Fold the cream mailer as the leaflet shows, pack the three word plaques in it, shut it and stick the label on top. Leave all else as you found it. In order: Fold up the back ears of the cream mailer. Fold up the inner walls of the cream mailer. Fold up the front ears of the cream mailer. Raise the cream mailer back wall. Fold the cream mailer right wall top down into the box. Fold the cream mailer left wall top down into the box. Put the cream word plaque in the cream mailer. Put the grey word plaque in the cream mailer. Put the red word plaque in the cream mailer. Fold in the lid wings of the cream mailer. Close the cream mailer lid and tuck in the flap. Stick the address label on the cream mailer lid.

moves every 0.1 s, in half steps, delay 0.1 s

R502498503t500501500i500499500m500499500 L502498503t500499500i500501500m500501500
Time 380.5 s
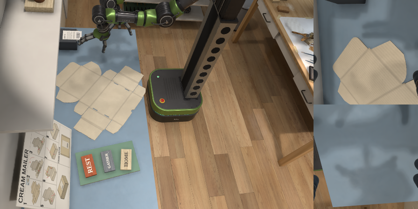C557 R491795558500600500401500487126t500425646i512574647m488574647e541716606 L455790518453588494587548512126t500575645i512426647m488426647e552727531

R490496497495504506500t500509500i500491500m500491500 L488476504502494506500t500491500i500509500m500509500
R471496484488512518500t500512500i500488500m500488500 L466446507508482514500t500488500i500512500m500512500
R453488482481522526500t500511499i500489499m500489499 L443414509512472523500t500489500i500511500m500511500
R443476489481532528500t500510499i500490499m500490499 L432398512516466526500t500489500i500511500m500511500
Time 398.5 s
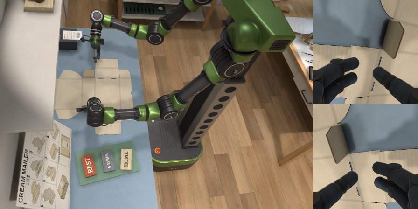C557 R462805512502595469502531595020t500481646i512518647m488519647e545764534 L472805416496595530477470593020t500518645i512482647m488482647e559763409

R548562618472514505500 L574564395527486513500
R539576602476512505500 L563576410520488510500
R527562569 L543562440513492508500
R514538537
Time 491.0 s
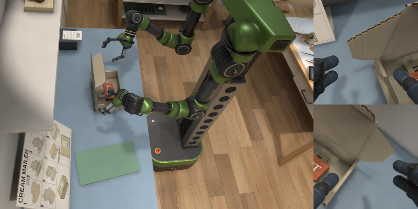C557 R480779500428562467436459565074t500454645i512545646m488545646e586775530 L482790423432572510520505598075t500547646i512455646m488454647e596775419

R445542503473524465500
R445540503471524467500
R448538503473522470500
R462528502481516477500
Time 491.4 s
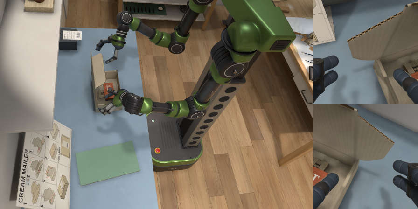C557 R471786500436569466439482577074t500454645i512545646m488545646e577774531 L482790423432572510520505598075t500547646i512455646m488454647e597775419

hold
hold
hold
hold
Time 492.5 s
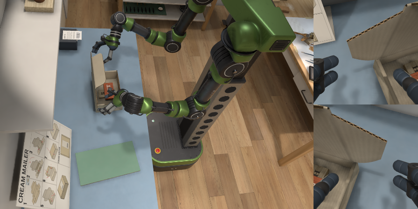C557 R466790501441573465444495583074t500454645i512545646m488545646e572774531 L482790424432573510520505598075t500547646i512455646m488454647e597775419

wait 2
R477496492501500494500 L476494498501500494500
R452492485503498490500t500504500i500495500m500496500 L453492497503498488500t500496500i500505500m500504500
R434490476503498488500t500505500i500494500m500495500 L436488497504498485500t500495500m500505500
R432492475504498485500t500505500m500495500 L438492500504498485500t500495500i500505500m500505500
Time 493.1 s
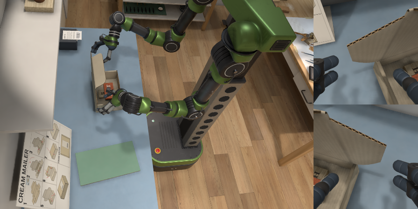C557 R464789500443574465444496582073t500454645i512544646m488545646e568773531 L479789423433574510520505598074t500546646i512456646m488455647e593774419

R456494473t500501500i500499500m500499500 L457492512t500495500i500504500m500505500
R485494472t500505500i500496500m500496500 L480494520i500503500m500503500
R507494473t500502500i500498500m500497500 L495494528i500501500m500503500
R515494472t500505500i500496500m500496500 L503496528t500496500i500504500m500503500
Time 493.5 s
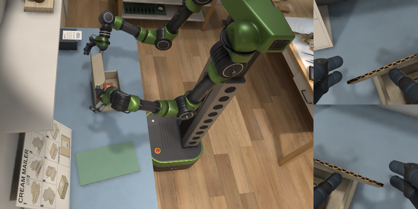C557 R455789496448578466443498582063t500459645i512539646m488540646e557770530 L470789425439578511519502598062t500540646i512461646m488461647e583773417

R512496476t500510498i500492499m500492499 L500498524t500491498i500507499m500507499
R507498483t500510498i500492499m500492499 L500500517t500497500i500503500m500503500
R504500492500502500500t500512498i500490499m500490499 L501500509500496500500
R506498501500506500500t500507499i500495499m500494499 L505498504500492500500t500496500i500503500m500504500
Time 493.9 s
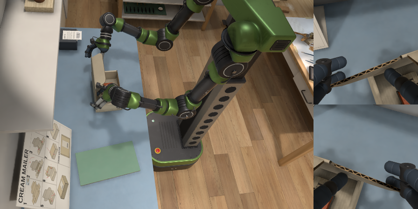C557 R457788492448578466443498582047t500468644i512532646m488533646e558770529 L471788428438578510519502598051t500534645i512466646m488465646e583773418

R506498505500510500500t500508499i500493499m500492499 L510498500500488500500t500488498i500508499m500509499
R510498507498514501500t500507499i500494500m500492499 L510498497500488500500i500509499m500509499
R510498507498514501500t500510498i500491499m500489499 L512498496500488500500t500490498i500508499m500509499
R510500507498514501500t500509498 L512498496500488500500t500493498i500506499m500508499
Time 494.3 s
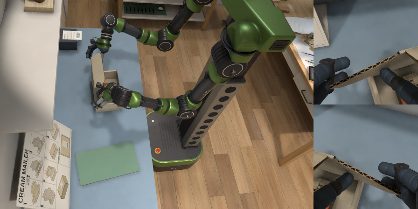C557 R457788492447578468446498584032t500476643i512524645m488527645e560771529 L471789429438578507514502599038t500526644i512472646m488469646e584773418

R507498507500514500500t500505499i500496500 L512498496500486500500t500489498i500509499m500512498
R509500509500514500500t500505499i500497500m500493499 L512498496501486502500t500493499i500506500m500509499
R510500507500514500500t500508498i500496499m500492498 L513498498501486502500t500493499i500506499m500509498
R515500507500516500500i500496499 L516498498501484502500t500492498i500505499m500509498
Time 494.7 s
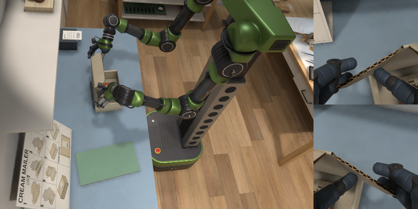C557 R458788493445578471452499588022t500480643i512518644m488522646e563772529 L473788428438578504507501600023t500519643i512481645m488477646e587774419

R515500507500516500500t500510498i500495499m500491498 L517498500500484500500t500490497i500506499m500509498
R517500507500518500500i500495500 L518500502502482499500t500490497i500505499m500509498
R521498505497524500500t500509498i500496500m500492498 L518500504500476500500t500489497i500505499m500508498
R524500502497530500500t500510497i500496500m500492498 L521500509501470502500m500508498
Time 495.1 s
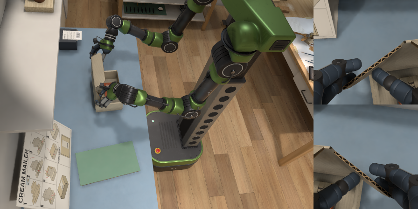C557 R460788494443578475459499591014t500484643i512512643m488517645e567773529 L475789428438578499500501600016t500517643i512487644m488481646e591774420

R528500497497532500500t500511497m500492498 L523500515500468500500t500489497i500503500m500509498
R531500492500530500500t500511496i500497499 L525500521500470500500i500503500m500509497
R534500485500522500500t500511496i500497499m500491497 L524500527502478499500t500489497i500503500m500510497
R534500478m500489497 L521500532i500503499m500511496
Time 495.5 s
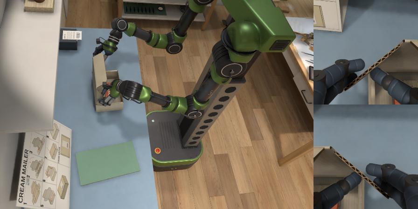C557 R464789494440578483473500596009t500486643i512509643m488517646e574774529 L478789430438578490485501599010t500514643i512491643m488482646e596775421

R526500479t500507498i500498500m500488496 L515500531m500513496
R520500480i500498500m500487496 L509500526t500494498i500503499m500514495
R513500483i500496499m500488496 L505498521501500502500i500504500m500513496
R511500485t500504499i500495498 L503498518501502502500
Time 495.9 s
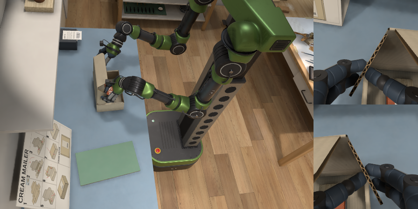C557 R468789491439578487479500598000t500493641i512507643m488513645e578775529 L481789434439578487479500598001t500507642i512493643m488486645e599775421

R511500485i500494498m500492497 L503498518t500495498i500505498m500509497
R511500485t500505499m500493498 L503500515500502500500t500494498i500506498m500507498
R509500489i500492497 L504500512i500507497
R507500493500498500500t500506498 Li500508497
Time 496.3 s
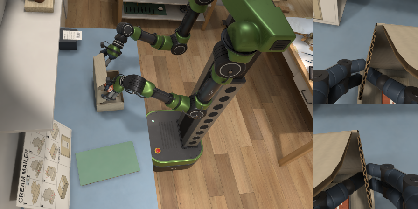C557 R469789489439578487479500598000t500493642i512508644m488510644e579775529 L481789437439578488480500598000t500507642i512492644m488490645e599775421

Ri500489496 Lt500494498i500509496
Li500510496
Ri500488495 Lt500493497
L501500502500502500500
Li500511495
hold
R505502496498498501500 L502500503500502503500
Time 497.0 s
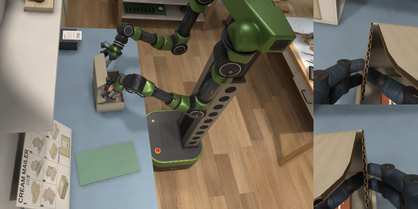C557 R470789488439578487479500598000t500493642i512509644m488509645e580775529 L481789438439578488480500598000t500507643i512492644m488490645e600775421

R512506499497498512500 L509506506498506511500
R521512502495498524500m500495499 L518512512495510524500
R531518502492496533500i500487494 L527518513495514534500i500512495m500505499
R534522503491496539500 L531522512494516539500t500494498
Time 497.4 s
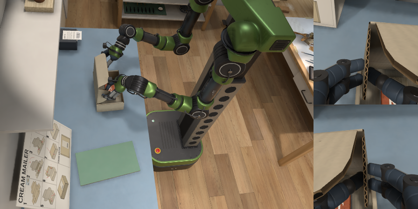C557 R471789488433573485478500598000t500493642i512509644m488509645e583775529 L482790438433573488483500599000t500507643i512491644m488491645e603775421

R534524503489494540500m500496498 L531524512495516541500i500513494m500504499
R531526502490494541500 L530528511495516541500t500493497i500514494m500503499
R530530503490494541500 L529530509496516542500
R529532506490496541500i500486494m500497499 L528532505496514542500
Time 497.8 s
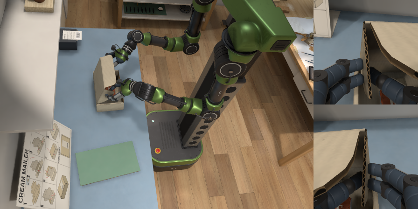C557 R475792488420556480476500597000t500493643i512509645m488508645e598775532 L486793440418557493491500600000t500507643i512490645m488492645e617774420

R527534507489496540500 L527534503496514542500
R526536509488496541500 L526536501496512542500
R523538508488496541500i500485493 L523538501499510543500
R521536509489498540500 L522538499498506541500i500516493m500501500
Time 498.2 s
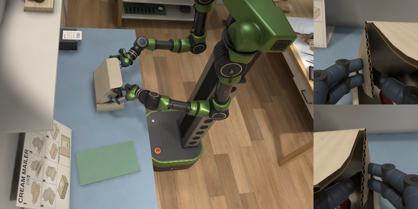C557 R479796489410536475473500596000t500493643i512509645m488508645e609773534 L490797440407536498498500600000t500507643i512490645m488492645e627772420

R515528507 L516528498499504530500
R508518504497500517500 L509518499498502518500
hold
hold
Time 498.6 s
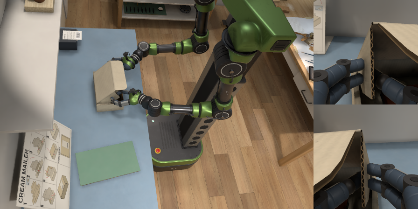C557 R481800491406521474473500596000t500493643i512508644m488508645e613772534 L492801440402521500500500600000t500507643i512491644m488491645e631771421

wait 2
Rt500504498i500489495m500498499
R502500499t500501500i500496499m500499500
Rt500499500i500501500m500501500
Rt500498500i500502500m500502500
Rt500497500i500503500m500503500
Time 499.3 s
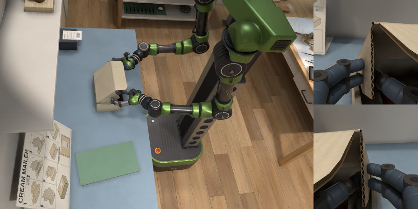C557 R481800491406521474473500596001t500492643i512509645m488509646e613772534 L492801440402521500500500600000t500507643i512491644m488491645e631771421

Rt500496500i500503500m500504500
Rt500492501i500507500m500508500
Rt500492502i500509501m500509500
Rt500493502i500508502m500507501
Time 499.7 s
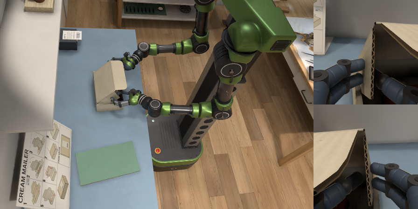C557 R481800491406521474473500596011t500487643i512515645m488515646e613772534 L492801440402521500500500600000t500507643i512492644m488491646e631771421

Ri500503502m500503501
Rt500497501i500499501m500500501
R500498500i500498500
R507496503499500498500m500499500
R541488510501496492500
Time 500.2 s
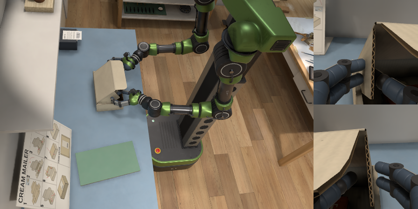C557 R481800490406521474473500596024t500479645i512520647m488521647e613772534 L492801440402521501501500600000t500508643i512492644m488491646e631771421

R578482520504494482500
R588474543507498473500
R574468565509508469500
R536462580511512465500
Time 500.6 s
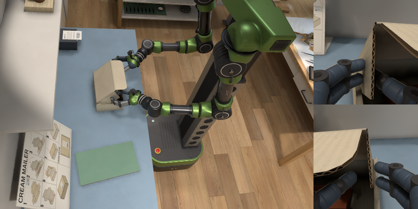C557 R490798493408528472471500596024t500479646i512520647m488521647e621769534 L492801440402521501501500600000t500508643i512492644m488491645e631771421

R506454584512512462500
R485442568512502459500
R475430548512492459500
R473420527512484459500
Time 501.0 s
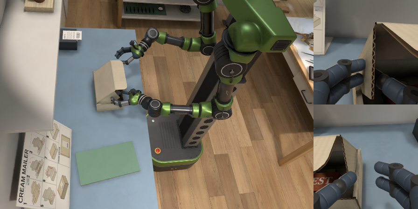C557 R494792505415547478475500597024t500479646i512520647m488521647e623769528 L492801440402521501501500600000t500508643i512492644m488491645e631771421

R477418512515478459500
R484422484515474462500
R496428456515468467500
R506442427513468473500
